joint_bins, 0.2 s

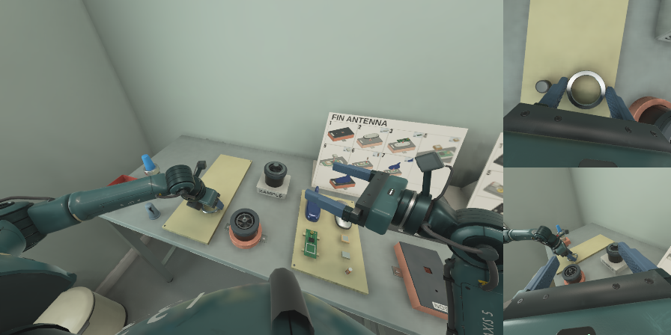R joints 5 22 3 144 -115 69 -17, 390 -103 265, 58 79 -19, 81 -59 1, 110. L joints 49 56 -67 116 -132 72 46, 461 217 33, 39 -9 -92, -23 -97 0, 71. Torso joints 442. Base. Camera 113 14 519, 75 12 -65, 16 -99 0

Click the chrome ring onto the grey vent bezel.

128 128 128 128 128 128 128 255 136 130 127 132 135 133 129 134 128 128 128 128
